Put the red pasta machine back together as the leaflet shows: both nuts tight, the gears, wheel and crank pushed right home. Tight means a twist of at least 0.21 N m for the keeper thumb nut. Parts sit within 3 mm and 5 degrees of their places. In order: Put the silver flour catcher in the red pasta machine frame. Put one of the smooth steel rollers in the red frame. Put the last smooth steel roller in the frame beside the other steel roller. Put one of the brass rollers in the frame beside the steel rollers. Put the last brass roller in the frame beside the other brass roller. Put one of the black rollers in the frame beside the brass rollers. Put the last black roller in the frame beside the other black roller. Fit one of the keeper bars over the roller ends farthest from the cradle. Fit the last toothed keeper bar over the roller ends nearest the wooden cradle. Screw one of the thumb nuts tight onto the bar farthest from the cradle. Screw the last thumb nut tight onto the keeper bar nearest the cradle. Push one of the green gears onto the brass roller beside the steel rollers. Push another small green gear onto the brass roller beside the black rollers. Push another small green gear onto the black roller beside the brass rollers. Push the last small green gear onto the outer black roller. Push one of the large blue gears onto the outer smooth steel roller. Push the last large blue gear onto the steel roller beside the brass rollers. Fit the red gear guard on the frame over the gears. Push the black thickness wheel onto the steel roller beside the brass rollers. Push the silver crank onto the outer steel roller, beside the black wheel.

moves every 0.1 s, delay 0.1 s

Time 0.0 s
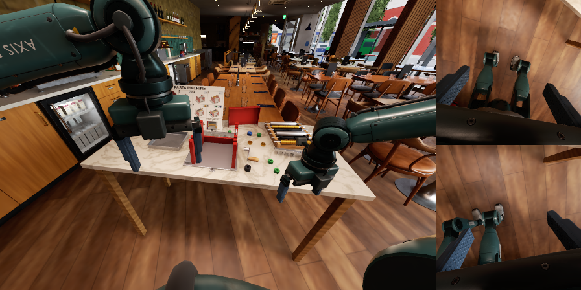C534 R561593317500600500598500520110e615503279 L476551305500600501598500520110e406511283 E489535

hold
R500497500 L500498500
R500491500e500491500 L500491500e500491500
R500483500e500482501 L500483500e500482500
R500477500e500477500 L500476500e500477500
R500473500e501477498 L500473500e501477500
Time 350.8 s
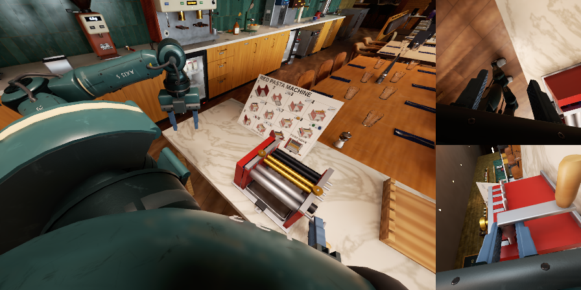C545 R573610285542502591498600499021e593595175 L474580347500600500599500512060e405540323 E548546

R493499506
R492499508
R499500501500500500500
R499499500500498500500
hold
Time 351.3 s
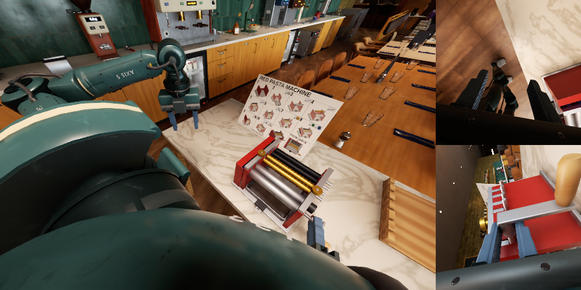C545 R573610285543502590497600499021e593595175 L474580347500600500599500512060e405540323 E548546

hold
hold
hold
hold
R499500501500499500500
hold
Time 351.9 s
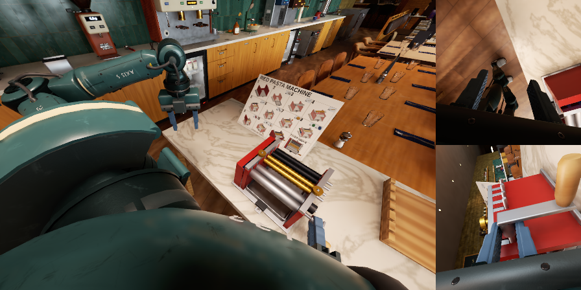C545 R573610285542502591497600499021e593595175 L474580347500600500599500512060e405540323 E548546

R498500502
hold
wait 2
R500500501
hold
R499500502
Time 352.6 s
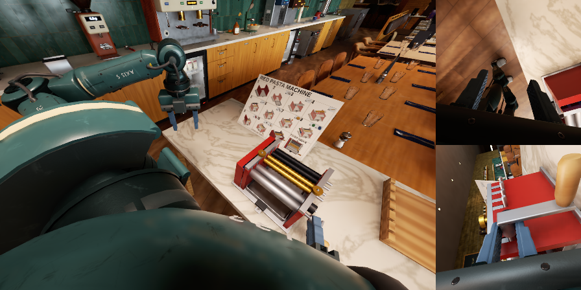C545 R572610286541502591497600499021e593595175 L474580347500600500599500512060e405540323 E548546

R499500503
R499500502
R500499502
hold
R500499502
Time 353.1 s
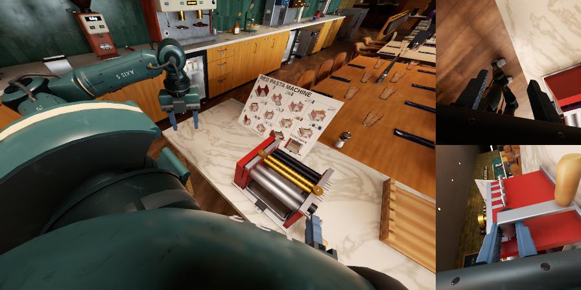C545 R571610286541502591497600499021e593595176 L474580347500600500599500512060e405540323 E548546

hold
R500500502
R500500502
R500499502
R500499502
hold
R500499502
R500499503
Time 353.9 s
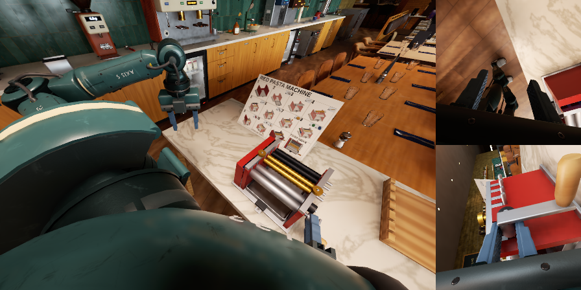C545 R571610287541502591497600499021e593596177 L474580347500600500599500512060e405540323 E548546

hold
R500499502
hold
R500499502
R500499502
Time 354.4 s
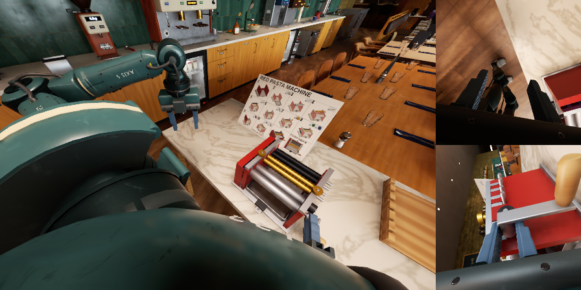C545 R570610287541502591497600499021e592596177 L474580347500600500599500512060e405540323 E548546

R500499503
hold
hold
hold
R499499502
hold
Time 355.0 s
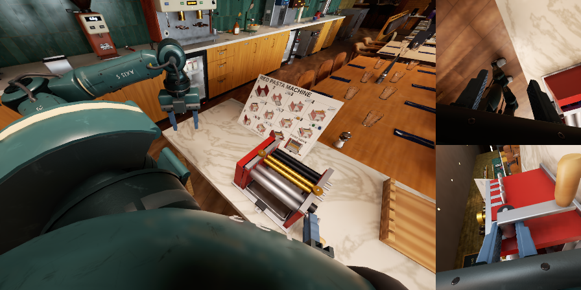C545 R570610287541502591497600499021e593596178 L474580347500600500599500512060e405540323 E548546

R498499503
hold
R498499503
R497500503
hold
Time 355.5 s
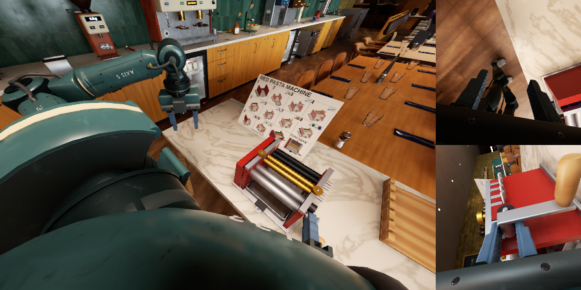C545 R570610288541502591497600499021e593596179 L474580347500600500599500512060e405540323 E548546

hold
R498499502
R498499502500500500500
hold
R498499502500500500500
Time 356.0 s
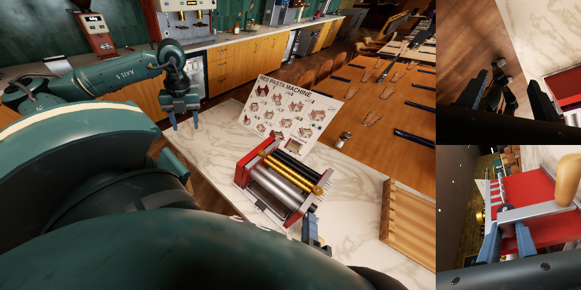C545 R570610288542502591497600499021e593596180 L474580347500600500599500512060e405540323 E548546

hold
hold
R498500502
hold
R498499503
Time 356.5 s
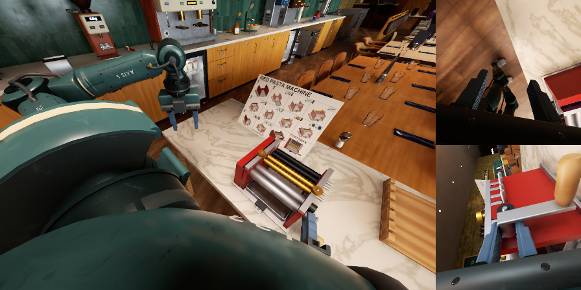C545 R569610288543502590497600499021e593596181 L474580347500600500599500512060e405540323 E548546

R497499503
R497499503500500500500
hold
R498499502501500500500
hold
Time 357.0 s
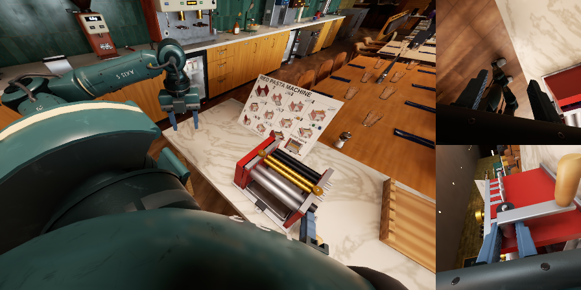C545 R569610289544503590497600499021e594596183 L474580347500600500599500512060e405540323 E548546

R499499502500501500500
R498499502
hold
R498499503
R498500503500500500500
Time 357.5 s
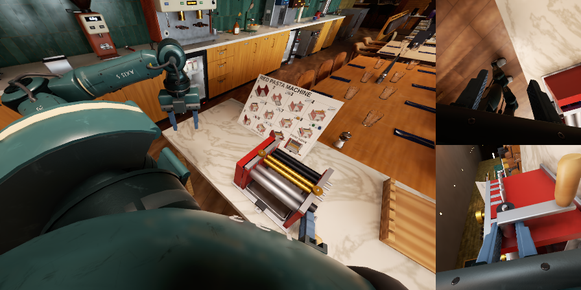C545 R569610289546502589497600499021e594596185 L474580347500600500599500512060e405540323 E548546

R498500502
R499500502500500500500
R500500501
hold
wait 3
R499500501500500500513
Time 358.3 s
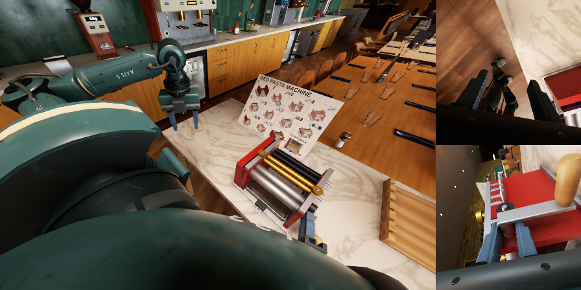C545 R569610289546502589497600499021e594596186 L474580347500600500599500512060e405540323 E548546

hold
hold
R500501500
hold
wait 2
B497499500
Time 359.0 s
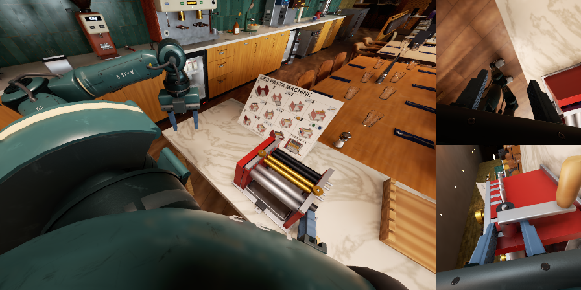C545 R569610289547502588497600499034e594596186 L474580347500600500599500512060e405540323 E548546

B486495500
B471489500
B459484500
B453482500
B455483500
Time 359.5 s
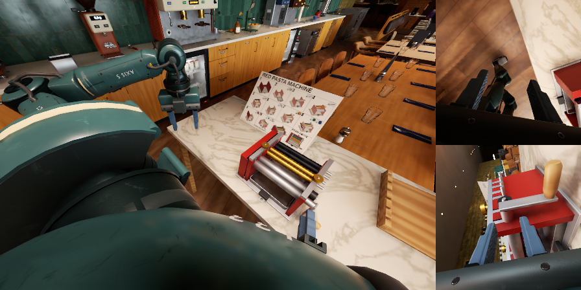C545 R569610289546502589497600499034e595596188 L474580347500600500599500512060e406540325 E548546

B465487500
B480493500
hold
hold
hold
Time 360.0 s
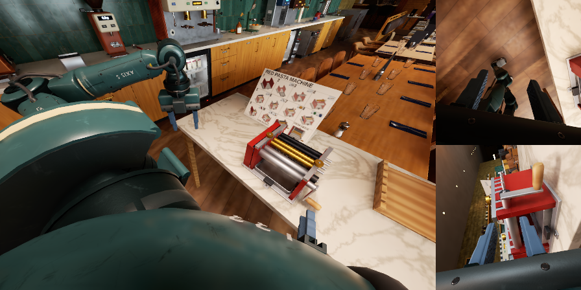C545 R569610289546502589497600499034e594596186 L474580347500600501599500512060e405540323 E548546

hold
hold
hold
hold
hold
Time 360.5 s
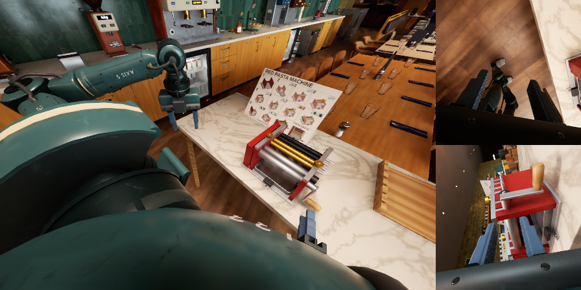C545 R569610289546502589497600499034e594596186 L474580347500600500599500512060e405540323 E548546

hold
hold
hold
hold
hold
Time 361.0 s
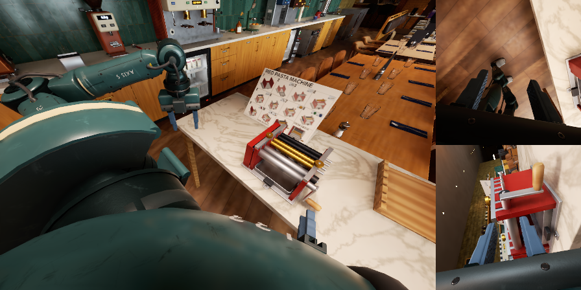C545 R569610289546502589497600499034e594596186 L474580347500600500599500512060e405540323 E548546

hold
hold
hold
hold
hold
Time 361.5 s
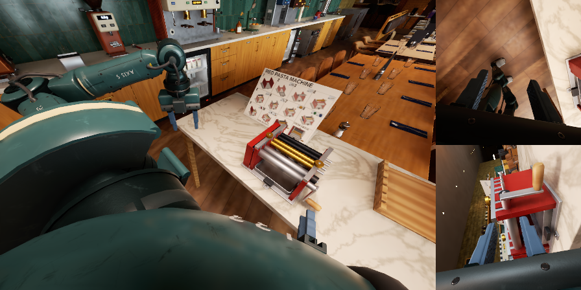C545 R569610289546502589497600499034e594596186 L474580347500600500599500512060e405540323 E548546

done
